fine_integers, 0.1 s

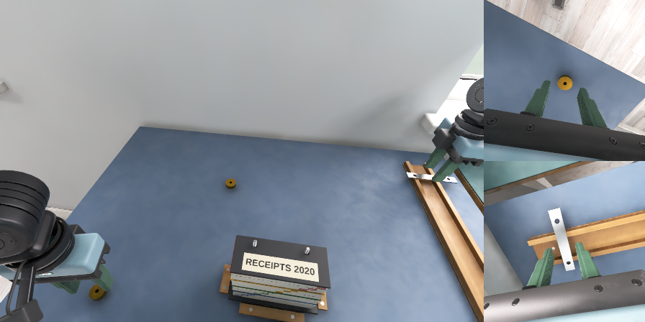R 626 -482 806, 1 1 -100, -99 17 0, 36. L 363 256 807, 0 0 -100, -8 100 0, 45. Base. Head 0 44. Camera 222 0 1229, 72 0 -69, 0 -100 0
62577,-48191,80600,-20171,23923,69,3603,36307,25555,80654,1178,-31348,16,4506,0,0,0,-17,7679

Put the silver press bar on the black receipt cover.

62638,-48009,79466,-20168,23923,62,3603,36319,25554,80648,1179,-31346,16,4506,-4,-5,-3,-20,7680
